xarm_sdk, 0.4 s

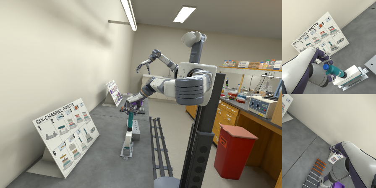R 376 -409 462, 0 0 -100, 100 0 0, 96, tips 15 -12 123, 21 106 124, 4 106 125, -13 107 122, -28 104 102. L 442 187 254, 2 -2 -100, -100 8 -2, 28, tips 15 -25 124, 24 -68 126, 6 -68 126, -10 -40 66, -21 -39 60. Base. Camera 434 1026 565, -4 -98 -22, -99 2 12
right.set_servo_cartesian([375.8, -408.8, 462.0, 180.0, 0.0, 90.0])
right.set_gripper_position(850)
right.move_thumb(14.9, -12.0, 123.1)
right.move_index(21.1, 105.6, 124.2)
right.move_middle(3.9, 106.3, 125.3)
right.move_ring(-12.6, 106.7, 121.6)
right.move_little(-28.2, 104.4, 102.2)
left.set_servo_cartesian([442.5, 186.9, 254.4, -178.8, -1.0, -94.4])
left.set_gripper_position(248)
left.move_thumb(14.6, -24.8, 124.1)
left.move_index(24.2, -68.0, 125.7)
left.move_middle(6.4, -67.6, 125.6)
left.move_ring(-9.7, -39.9, 66.0)
left.move_little(-20.9, -38.8, 60.0)
base.move(0.0, 0.0, 0.0)

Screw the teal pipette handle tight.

right.set_servo_cartesian([375.9, -408.9, 462.1, 180.0, 0.0, 90.0])
left.set_servo_cartesian([442.8, 187.4, 230.8, -178.9, -0.8, -92.9])
left.set_gripper_position(78)
left.move_thumb(15.5, -31.0, 122.8)
left.move_index(23.4, -62.2, 124.3)
left.move_middle(6.5, -62.6, 124.3)
left.move_ring(-9.7, -40.0, 65.0)
left.move_little(-21.0, -39.2, 59.6)
base.move(0.0, -0.1, 0.0)
